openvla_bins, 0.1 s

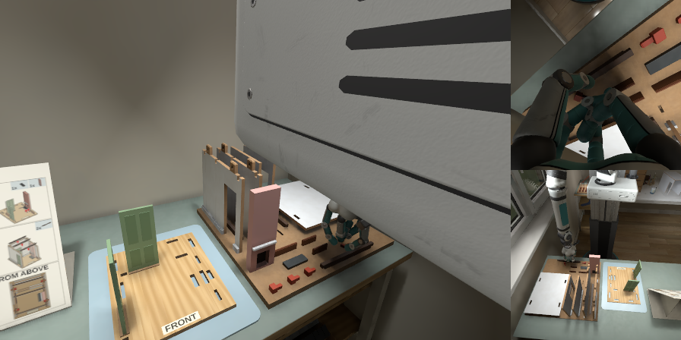R 225 185 649, -5 93 36, -50 -34 80, 22, tips 0 -16 145, -20 7 92, 12 16 147, -12 16 146, 14 4 119. Base. Camera 469, 5 -93 -36

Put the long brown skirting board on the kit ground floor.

126 117 124 126 145 134 35 128 128 128 128 128 128 128 128 128 128 128 128 128 128 128 128 128 128
